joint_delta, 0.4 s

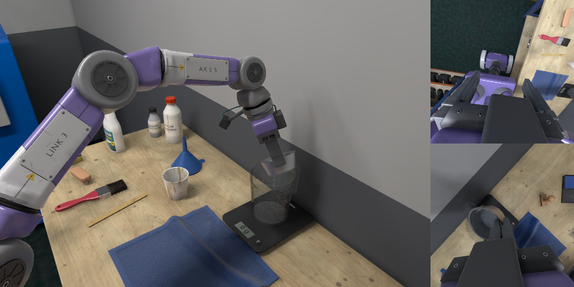R joints 52 34 -51 60 9 62 37, 47 -773 235, -31 -23 -92, -79 60 12, 7. L joints -44 25 2 71 -15 98 46, 361 -45 453, 0 0 -100, 0 -100 0, 94. Torso joints 321. Camera -407 -296 657, 72 -47 -50, -56 -83 -3

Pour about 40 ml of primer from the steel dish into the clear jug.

R457535458476442523543493 L500500500501500500500500
